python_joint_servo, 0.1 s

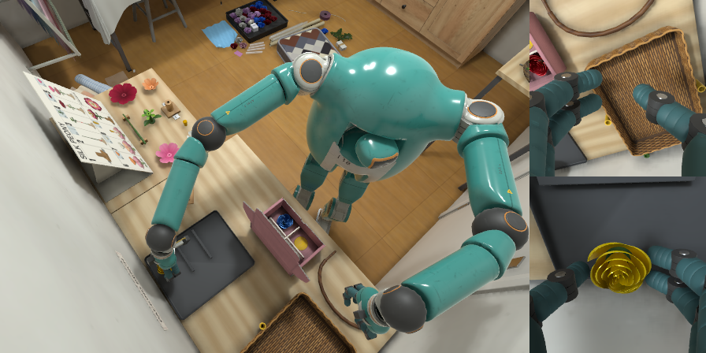R joints 69 56 -65 46 79 -68 -52, 610 -474 54, 19 -11 -98, 52 85 0, 47, tips 0 -33 145, 12 32 146, -12 32 146. L joints 104 31 -73 55 97 -97 -100, 569 64 277, -1 0 -100, 83 55 -1, 26, tips 0 22 146, 12 -21 147, -12 -21 147. Torso joints 484. Base. Camera 674 -187 1050, -43 -8 -90, -32 94 7
right.servo_j([1.205, 0.975, -1.137, 0.811, 1.387, -1.178, -0.916])
right.gripper.move(0.047)
right.move_thumb(0.000, -0.033, 0.145)
right.move_index(0.012, 0.032, 0.146)
right.move_middle(-0.012, 0.032, 0.146)
left.servo_j([1.814, 0.540, -1.274, 0.959, 1.696, -1.695, -1.747])
left.gripper.move(0.026)
left.move_thumb(0.000, 0.022, 0.146)
left.move_index(0.012, -0.021, 0.147)
left.move_middle(-0.012, -0.021, 0.147)
torso.move(0.484)
base.move(0.000, 0.000, 0.000)

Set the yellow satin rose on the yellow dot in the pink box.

right.servo_j([1.221, 1.036, -1.129, 0.935, 1.377, -1.229, -0.846])
right.gripper.move(0.044)
right.move_thumb(0.000, -0.031, 0.145)
right.move_index(0.012, 0.030, 0.146)
right.move_middle(-0.012, 0.030, 0.146)
left.servo_j([1.813, 0.540, -1.274, 0.961, 1.696, -1.694, -1.746])
left.move_thumb(0.000, 0.021, 0.146)
left.move_index(0.012, -0.020, 0.147)
left.move_middle(-0.012, -0.020, 0.147)
